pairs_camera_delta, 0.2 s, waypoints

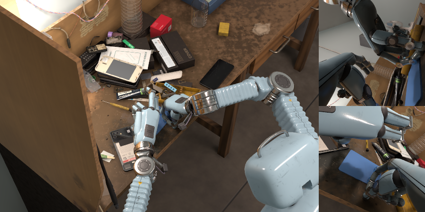R 48 57 1692, 13 72 68, -64 -46 61, 0, tips 23 77 127, 24 92 125, 5 62 78, -10 58 73, -21 58 67. L -63 15 1634, -47 -18 86, -32 95 2, 108, tips 14 -29 126, 25 -155 128, 6 -155 127, -9 -63 72, -21 -61 62. Camera 2145, 0 -61 -79

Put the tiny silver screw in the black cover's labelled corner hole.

R: position x=+3 y=+1 z=-1 rotation rx=+0.0 ry=-0.8 rz=-1.0 grip=+1 thumb thumb_x=+0 thumb_y=+1 thumb_z=+0 index index_x=+0 index_y=+0 index_z=+0 middle middle_x=+0 middle_y=+0 middle_z=+1 ring ring_x=+0 ring_y=+0 ring_z=+1 little little_x=+1 little_y=+0 little_z=+0 | L: position x=+0 y=+0 z=+0 thumb thumb_x=-1 thumb_y=+1 thumb_z=+0 ring ring_x=+0 ring_y=+0 ring_z=+0 little little_x=+1 little_y=+0 little_z=+0
